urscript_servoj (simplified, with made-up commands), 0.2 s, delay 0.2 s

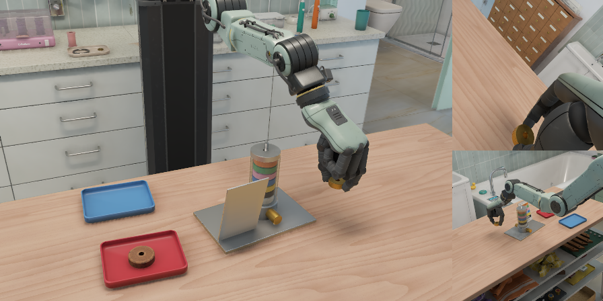R joints -8 38 56 13 -59 -22, 801 156 946, 0 0 -100, 89 45 0, 12, tips 20 34 148, 21 79 150, 8 52 80, -14 49 72. Torso joints 769. Camera 1489 -292 1438, -84 26 -48, 28 96 3
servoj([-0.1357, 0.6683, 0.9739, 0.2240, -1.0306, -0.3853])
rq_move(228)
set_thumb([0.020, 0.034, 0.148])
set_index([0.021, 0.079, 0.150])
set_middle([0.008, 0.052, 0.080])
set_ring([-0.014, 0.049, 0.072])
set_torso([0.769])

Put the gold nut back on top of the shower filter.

servoj([-0.0505, 0.7892, 1.0067, 0.4752, -1.3570, -0.8284])
rq_move(255)
set_thumb([0.021, 0.044, 0.145])
set_index([0.022, 0.068, 0.147])
set_middle([0.008, 0.053, 0.077])
set_ring([-0.014, 0.051, 0.068])
